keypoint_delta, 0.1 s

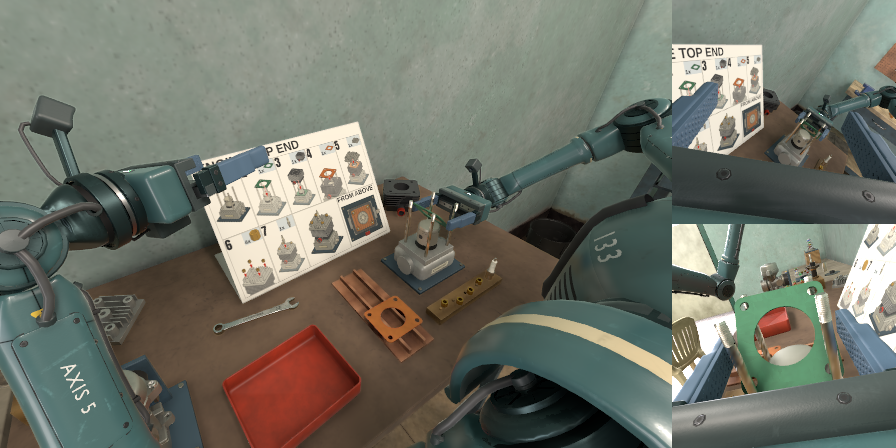R 205 381 560, -84 -7 -54, -54 5 84, 87. L -143 156 354, 48 7 88, 86 -26 -45, 110. Base. Camera 525, -1 58 81, 100 2 0

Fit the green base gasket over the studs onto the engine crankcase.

R499501499500500499501500500
